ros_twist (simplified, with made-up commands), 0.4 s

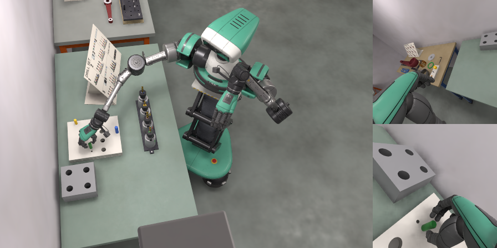R 675 -451 83, -1 0 -100, 85 -53 0, 27, tips 15 26 124, 24 68 126, 6 68 125, -10 40 66, -21 39 59. L 438 153 539, 0 0 -100, -100 0 0, 96, tips 15 12 123, 21 -106 124, 4 -106 125, -13 -107 122, -28 -104 102. Base. Camera 1299 337 1834, -49 -19 -85, -47 88 8

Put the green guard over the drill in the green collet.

right_twist: {linear: {x: 0.000, y: 0.000, z: -0.009}, angular: {x: 0.00, y: 0.00, z: 0.00}}
right_gripper: {position: 0.022}
right_thumb: {thumb_x: 0.001, thumb_y: 0.009, thumb_z: 0.000}
right_index: {index_x: 0.000, index_y: -0.011, index_z: 0.001}
right_middle: {middle_x: 0.000, middle_y: -0.009, middle_z: 0.001}
right_ring: {ring_x: 0.000, ring_y: 0.000, ring_z: 0.000}
right_little: {little_x: 0.000, little_y: 0.000, little_z: 0.000}
left_twist: {linear: {x: 0.000, y: 0.000, z: 0.000}, angular: {x: 0.00, y: 0.00, z: 0.00}}
left_gripper: {position: 0.096}
left_thumb: {thumb_x: 0.000, thumb_y: 0.000, thumb_z: 0.000}
left_index: {index_x: 0.000, index_y: 0.000, index_z: 0.000}
left_middle: {middle_x: 0.000, middle_y: 0.000, middle_z: 0.000}
left_ring: {ring_x: 0.000, ring_y: 0.000, ring_z: 0.000}
left_little: {little_x: 0.000, little_y: 0.000, little_z: 0.000}
cmd_vel: {linear: {x: 0.000, y: 0.000}, angular: {z: 0.000}}
